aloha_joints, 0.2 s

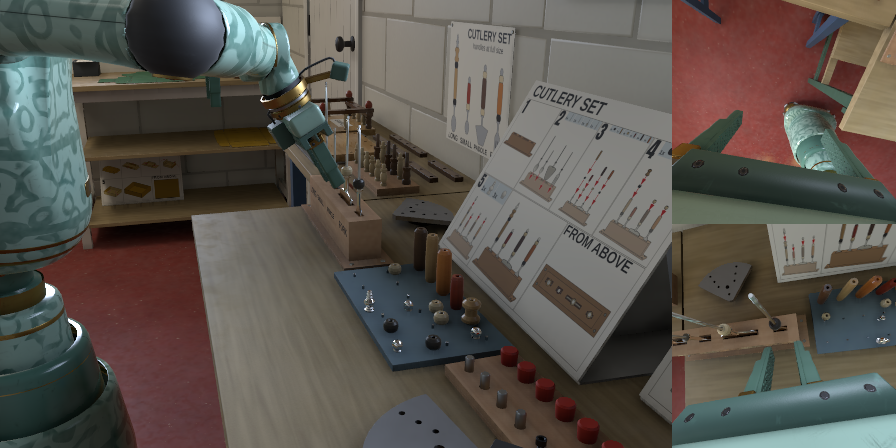R joints 96 47 -98 118 80 -85 -82, 522 -180 138, 48 4 -88, 9 -100 0, 29. L joints 134 69 -128 126 -111 96 -156, 387 317 190, 0 0 -100, 0 -100 0, 110. Torso joints 304. Base. Camera 295 -1134 402, 22 92 -33, 97 -24 -1
[2.339, 1.208, -2.226, 2.208, -1.946, 1.669, -2.727, 1.00, 1.667, 0.819, -1.715, 2.061, 1.403, -1.487, -1.431, 0.26, 0.304, 0.000, 0.000, 0.000]

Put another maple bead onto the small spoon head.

[2.339, 1.207, -2.226, 2.207, -1.946, 1.670, -2.727, 1.00, 1.604, 0.911, -1.699, 1.979, 1.346, -1.340, -1.667, 0.26, 0.304, 0.000, 0.000, 0.000]
